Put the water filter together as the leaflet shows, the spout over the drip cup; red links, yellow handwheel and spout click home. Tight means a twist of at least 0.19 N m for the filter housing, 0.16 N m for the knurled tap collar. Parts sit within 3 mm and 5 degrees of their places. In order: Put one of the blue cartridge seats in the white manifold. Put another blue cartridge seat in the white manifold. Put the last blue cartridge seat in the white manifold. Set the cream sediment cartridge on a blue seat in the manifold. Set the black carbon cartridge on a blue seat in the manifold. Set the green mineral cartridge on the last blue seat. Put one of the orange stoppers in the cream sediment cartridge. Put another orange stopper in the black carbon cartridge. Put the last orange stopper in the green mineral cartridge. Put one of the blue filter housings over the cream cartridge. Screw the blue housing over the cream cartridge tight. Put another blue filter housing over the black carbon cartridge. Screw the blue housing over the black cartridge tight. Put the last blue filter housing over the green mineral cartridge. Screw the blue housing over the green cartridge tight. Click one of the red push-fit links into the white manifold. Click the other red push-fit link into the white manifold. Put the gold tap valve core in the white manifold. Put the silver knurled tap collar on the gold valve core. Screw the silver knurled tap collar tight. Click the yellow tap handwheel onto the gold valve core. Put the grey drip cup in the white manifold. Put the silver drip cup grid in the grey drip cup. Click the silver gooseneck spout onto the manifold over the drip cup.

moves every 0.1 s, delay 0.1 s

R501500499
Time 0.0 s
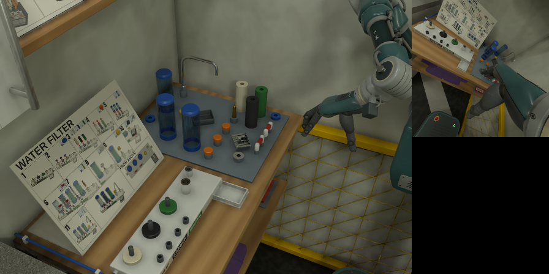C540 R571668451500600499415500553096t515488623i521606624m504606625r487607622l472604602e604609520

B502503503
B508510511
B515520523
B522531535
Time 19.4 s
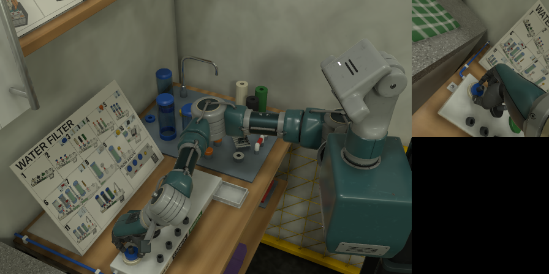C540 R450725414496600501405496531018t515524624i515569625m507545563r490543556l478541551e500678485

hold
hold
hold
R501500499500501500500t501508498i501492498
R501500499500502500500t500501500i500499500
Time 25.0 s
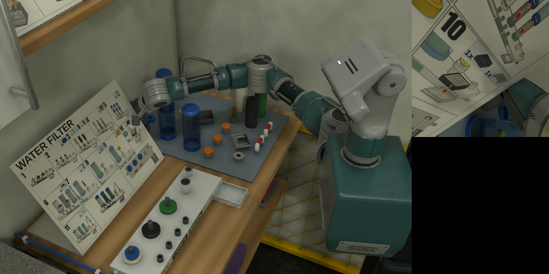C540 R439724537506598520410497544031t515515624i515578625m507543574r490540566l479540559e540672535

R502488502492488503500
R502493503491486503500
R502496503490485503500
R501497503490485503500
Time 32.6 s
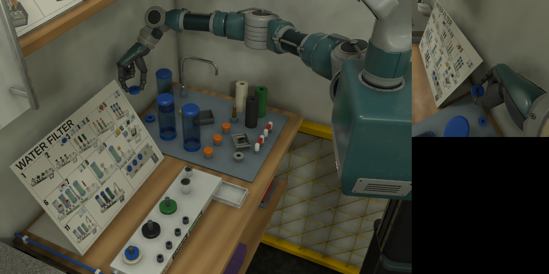C540 R440684539507595470402500478018t514523624i515568626m507544565r490542558l478541553e537634532

R502482498e497483497
R502484498e496483497
R502487498e496487497
Re496493498
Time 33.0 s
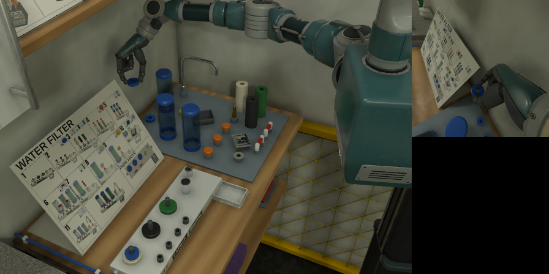C540 R440678539507595470402500478018t514523624i515568626m507544565r490542558l478541553e537626532

Rt501507499
R501498499
hold
hold
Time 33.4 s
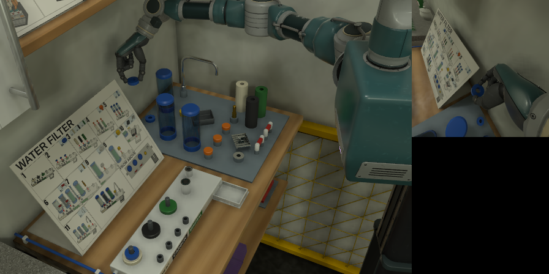C540 R440678539507595470402500478017t514523624i515568626m507544565r490542558l478541553e537626532

R503486495
R505476490
R511480475500500500500
R518493460500499500500
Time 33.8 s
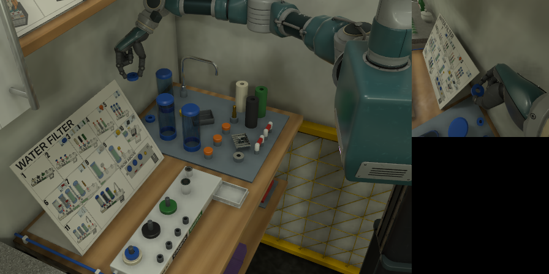C540 R441672536507595470402500478017t514523624i515568626m507544565r490542558l478541553e539624534

R522506451499498500500t501507499i501492498
R522515448499498499500t502509498i502490497m500500499r500500499
R520521447500498499500t502511498i502489497m500501498r500501498l500500499
R519521447500498500500t501513497i502488497
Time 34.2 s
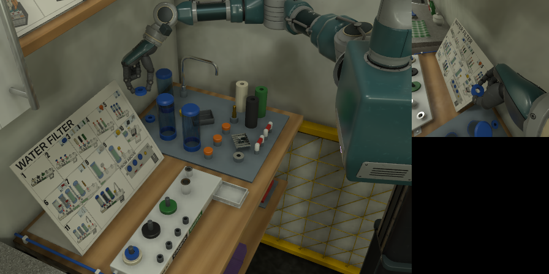C540 R450676516508595470403500476017t515523624i515567625m507544565r490542558l478541553e550624539

R518521447499498500500t501514497i502487497l500500499
R517520448499498500500t501515496i502486496e501503500
R515521447500498500500t501513497i502488496m500500499r500500499e496503498
R513520446500498500500t501508499i501492498e491504496
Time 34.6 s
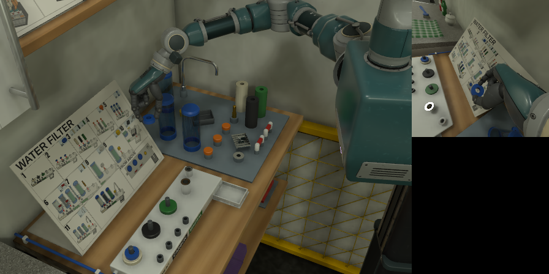C540 R457685495509595470404500473017t515524624i515567625m507545563r490543557l478541551e553626540

R511522445500497500500t500506499i500494499m500499500
R508521446m500499502r500500501l501500501
R506521446500498500500
R503520445499498500500t501507499
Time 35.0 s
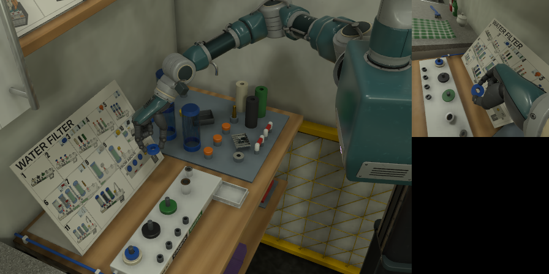C540 R460694473509595471405500470018t515523624i515567625m507544564r490543557l478541552e548629538

R500520444499498500500
R499520445500498500500
R499520446501498500500e471518476
R498520449e473518474
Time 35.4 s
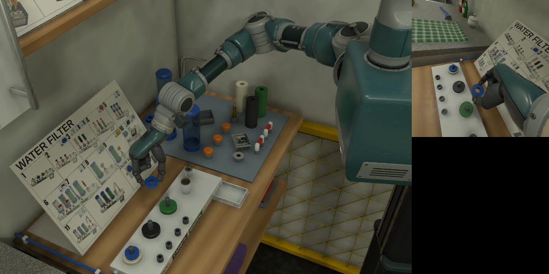C540 R460704447511595471406501467017t515523625i515568626m507544565r490543557l479541552e534638527

R498520459500499501500
R500521471
R501518486500499500500t500507499r500499501
R501513495
